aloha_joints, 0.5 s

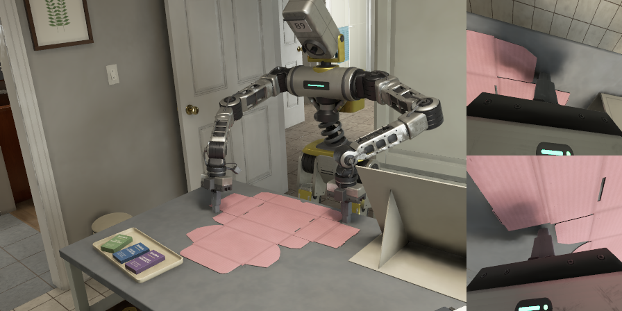R joints 78 8 -99 43 84 -63 38, 617 -90 874, 20 4 -98, 0 100 4, 0. L joints 76 60 -98 96 81 -71 37, 434 319 872, 0 0 -100, 1 100 0, 0. Torso joints 469. Base. Camera 1630 1032 1561, -67 -67 -31, -68 72 -9
[1.324, 1.050, -1.712, 1.677, 1.407, -1.234, 0.654, 0.00, 1.360, 0.144, -1.725, 0.755, 1.466, -1.107, 0.669, 0.00, 0.469, 0.000, 0.000, 0.000]

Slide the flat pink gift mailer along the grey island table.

[1.319, 1.022, -1.710, 1.652, 1.408, -1.232, 0.659, 0.01, 1.357, 0.146, -1.734, 0.776, 1.466, -1.100, 0.691, 0.00, 0.468, 0.000, 0.000, 0.000]
